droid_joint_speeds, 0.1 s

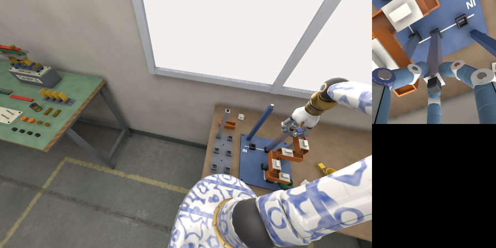R joints 64 36 51 100 -32 60 -34, 474 -211 233, 0 0 -100, 85 53 0, 19, tips 0 -17 146, 14 9 146, -16 10 147. Torso joints 581. Base. Camera 10 168 814, 55 13 -82, 24 -97 0

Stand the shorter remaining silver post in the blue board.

[-0.04, -0.02, -0.03, 0.08, -0.04, -0.08, 0.07, 0.97, 0.000, 0.000, 0.000, 0.000, 0.000, 0.000, 0.000, 0.000, 0.000, 0.000, 0.000, 0.000, 0.00]
